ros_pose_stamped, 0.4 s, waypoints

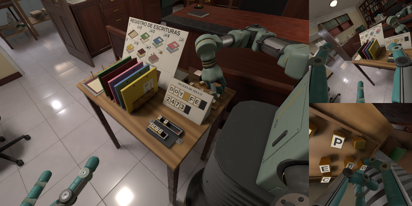R 319 -227 882, -42 7 -91, -89 15 42, 27, tips 0 29 102, 15 8 147, -16 9 148. L 434 389 1175, 54 -84 -7, -84 -54 -3, 142, tips 0 82 147, 71 -41 147, -71 -41 147. Camera 211 345 1411, 46 -51 -73, -80 -60 -8
right_pose: {position: {x: 0.3187, y: -0.2273, z: 0.8818}, orientation: {x: 0.631, y: -0.745, z: -0.166, w: 0.139}}
right_gripper: {position: 0.0273}
right_thumb: {thumb_x: 0.0000, thumb_y: 0.0289, thumb_z: 0.1023}
right_index: {index_x: 0.0154, index_y: 0.0084, index_z: 0.1474}
right_middle: {middle_x: -0.0162, middle_y: 0.0090, middle_z: 0.1482}
left_pose: {position: {x: 0.4336, y: 0.3890, z: 1.1748}, orientation: {x: 0.638, y: -0.360, z: 0.604, w: 0.315}}
left_gripper: {position: 0.1421}
left_thumb: {thumb_x: 0.0000, thumb_y: 0.0820, thumb_z: 0.1466}
left_index: {index_x: 0.0711, index_y: -0.0410, index_z: 0.1465}
left_middle: {middle_x: -0.0711, middle_y: -0.0410, middle_z: 0.1465}

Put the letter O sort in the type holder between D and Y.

right_pose: {position: {x: 0.3383, y: -0.1772, z: 1.0048}, orientation: {x: 0.652, y: -0.756, z: -0.030, w: -0.053}}
right_gripper: {position: 0.0134}
right_thumb: {thumb_x: 0.0000, thumb_y: 0.0288, thumb_z: 0.1023}
right_index: {index_x: 0.0066, index_y: 0.0079, index_z: 0.1443}
right_middle: {middle_x: -0.0075, middle_y: 0.0077, middle_z: 0.1452}
left_pose: {position: {x: 0.4336, y: 0.3888, z: 1.1750}, orientation: {x: 0.637, y: -0.360, z: 0.604, w: 0.315}}
